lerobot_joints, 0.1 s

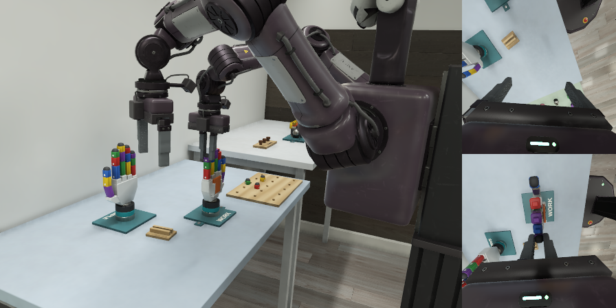R joints 129 0 -119 79 -68 43 70, 503 29 204, 1 1 -100, -99 -14 -1, 17. L joints 160 43 -147 105 -81 43 -163, 441 311 271, 0 -1 -100, -91 41 0, 110. Torso joints 627. Base. Camera -105 860 466, 52 -82 -24, -84 -54 5
{"right_j1.pos": 128.9, "right_j2.pos": -0.3, "right_j3.pos": -119.3, "right_j4.pos": 79.3, "right_j5.pos": -68.1, "right_j6.pos": 43.0, "right_j7.pos": 70.0, "right_grip.pos": 15, "left_j1.pos": 159.9, "left_j2.pos": 43.0, "left_j3.pos": -146.7, "left_j4.pos": 104.9, "left_j5.pos": -80.5, "left_j6.pos": 42.9, "left_j7.pos": -163.2, "left_grip.pos": 100, "t1.pos": 626.5, "forward.pos": 0.0, "left.pos": 0.0, "turn_left.pos": 0.0}

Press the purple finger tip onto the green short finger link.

{"right_j1.pos": 127.4, "right_j2.pos": -0.8, "right_j3.pos": -120.0, "right_j4.pos": 79.2, "right_j5.pos": -67.4, "right_j6.pos": 42.2, "right_j7.pos": 70.2, "right_grip.pos": 0, "left_j1.pos": 159.5, "left_j2.pos": 42.5, "left_j3.pos": -146.8, "left_j4.pos": 104.3, "left_j5.pos": -80.5, "left_j6.pos": 43.2, "left_j7.pos": -163.6, "left_grip.pos": 100, "t1.pos": 625.1, "forward.pos": 0.2, "left.pos": 0.1, "turn_left.pos": 0.0}
